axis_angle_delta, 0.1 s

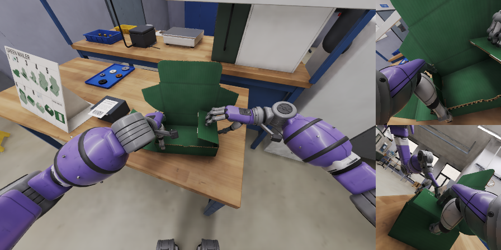R 479 -104 98, 7 65 -76, 9 75 66, 57, tips 15 11 124, 21 84 125, 4 83 125, -13 83 122. L 466 97 81, 14 -8 -99, -99 -11 -13, 96, tips 15 16 121, 21 -111 121, 5 -116 121, -12 -106 121. Base. Head 0 50. Camera 173 0 477, 64 0 -77, 0 -100 0

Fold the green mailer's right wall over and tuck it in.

right position: 0.1 0.4 -0.7; rotation: -0.99 0.12 0.00 8.6; thumb: 0.0 0.0 0.0; index: 0.0 -0.1 0.0; middle: 0.0 0.0 0.0; ring: 0.0 0.0 0.0
left position: 0.1 0.0 -0.3; rotation: -0.11 0.99 0.07 1.1; thumb: 0.0 -0.1 0.1; index: 0.0 0.1 0.0; middle: -0.1 0.4 0.2; ring: 0.0 -0.1 0.0
base: 0.0 0.0 0.0
